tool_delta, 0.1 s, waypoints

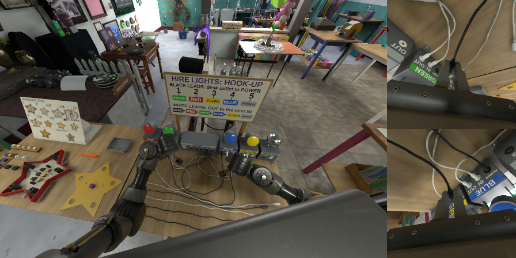R 232 654 323, 25 86 44, -68 -17 72, 10. L -151 653 377, -20 94 28, -82 0 -57, 10. Base. Camera 769, 0 75 66, 100 0 0

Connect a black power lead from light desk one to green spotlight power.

R524549493493503485490 L485497500507501518490 B500500500
